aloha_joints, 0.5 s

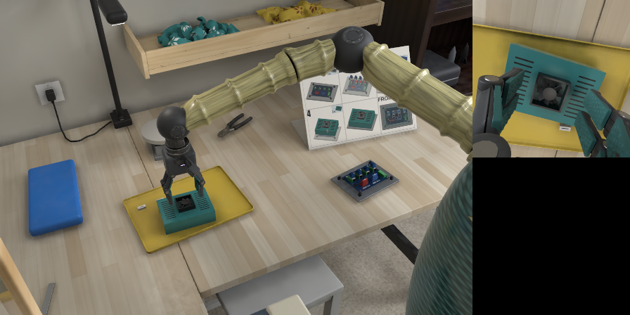R joints 106 6 66 77 111 73 -91, 807 159 109, 0 0 -100, 42 91 0, 74. Torso joints 548. Camera 22 687 958, 57 -54 -62, -70 -71 -4
[1.850, 0.107, 1.159, 1.342, 1.943, 1.277, -1.588, 0.66, 0.548]

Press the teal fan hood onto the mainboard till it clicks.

[1.824, 0.101, 1.146, 1.335, 1.926, 1.255, -1.586, 0.66, 0.548]
